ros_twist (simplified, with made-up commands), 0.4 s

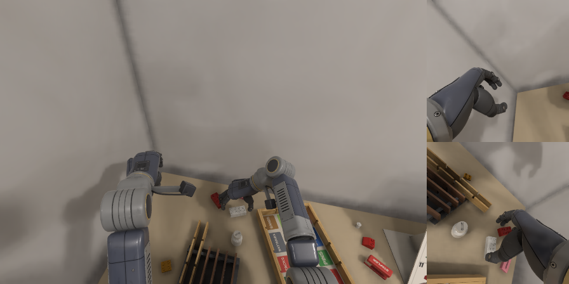R 519 -163 85, 0 1 -100, 29 96 1, 81, tips 15 -1 124, 24 95 125, 7 95 126, -10 40 66, -21 39 59. L 520 83 312, 44 0 -90, -90 0 -44, 42, tips 15 -18 124, 24 -75 126, 6 -75 125, -10 -40 66, -21 -39 59. Base. Camera 117 -14 760, 75 -12 -65, -15 -99 0

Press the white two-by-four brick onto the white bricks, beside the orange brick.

right_twist: {linear: {x: 0.052, y: -0.034, z: -0.035}, angular: {x: -0.01, y: -0.01, z: 0.66}}
right_gripper: {position: 0.080}
right_thumb: {thumb_x: 0.000, thumb_y: 0.000, thumb_z: 0.000}
right_index: {index_x: 0.000, index_y: 0.000, index_z: 0.000}
right_middle: {middle_x: 0.000, middle_y: 0.000, middle_z: 0.000}
right_ring: {ring_x: 0.000, ring_y: 0.000, ring_z: 0.000}
right_little: {little_x: 0.000, little_y: 0.000, little_z: 0.000}
left_twist: {linear: {x: 0.001, y: 0.000, z: 0.000}, angular: {x: 0.00, y: 0.00, z: 0.00}}
left_gripper: {position: 0.042}
left_thumb: {thumb_x: 0.000, thumb_y: 0.000, thumb_z: 0.000}
left_index: {index_x: 0.000, index_y: 0.000, index_z: 0.000}
left_middle: {middle_x: 0.000, middle_y: 0.000, middle_z: 0.000}
left_ring: {ring_x: 0.000, ring_y: 0.000, ring_z: 0.000}
left_little: {little_x: 0.000, little_y: 0.000, little_z: 0.000}
cmd_vel: {linear: {x: 0.000, y: 0.000}, angular: {z: 0.000}}
